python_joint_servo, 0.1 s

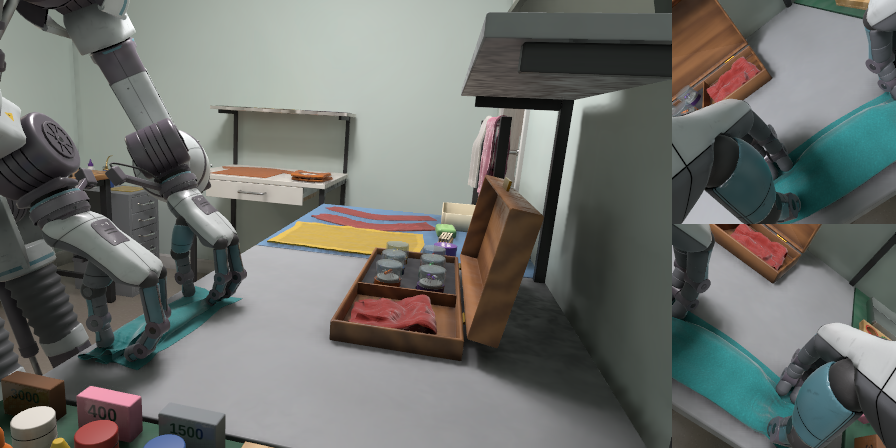R joints 77 74 -121 137 3 -64 103, 359 -292 803, -8 2 -100, 99 -13 -8, 28, tips 21 34 153, 29 83 154, 6 82 154. L joints 34 22 -69 122 0 -91 58, 402 -104 803, -8 1 -100, -97 25 8, 28, tips 21 -34 153, 30 -82 154, 6 -82 154. Torso joints 541. Camera 648 -844 1096, -3 98 -22, 100 5 6
right.servo_j([1.343, 1.300, -2.103, 2.389, 0.052, -1.110, 1.791])
right.gripper.move(0.028)
right.move_thumb(0.021, 0.034, 0.153)
right.move_index(0.029, 0.083, 0.154)
right.move_middle(0.006, 0.082, 0.154)
left.servo_j([0.589, 0.381, -1.201, 2.135, 0.004, -1.581, 1.017])
left.gripper.move(0.028)
left.move_thumb(0.021, -0.034, 0.153)
left.move_index(0.030, -0.082, 0.154)
left.move_middle(0.006, -0.082, 0.154)
torso.move(0.541)

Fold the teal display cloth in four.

right.servo_j([1.329, 1.288, -2.104, 2.397, 0.045, -1.128, 1.801])
right.gripper.move(0.029)
right.move_thumb(0.022, 0.033, 0.153)
right.move_index(0.030, 0.083, 0.154)
left.servo_j([0.579, 0.394, -1.203, 2.149, 0.002, -1.586, 1.018])
left.move_middle(0.006, -0.083, 0.155)
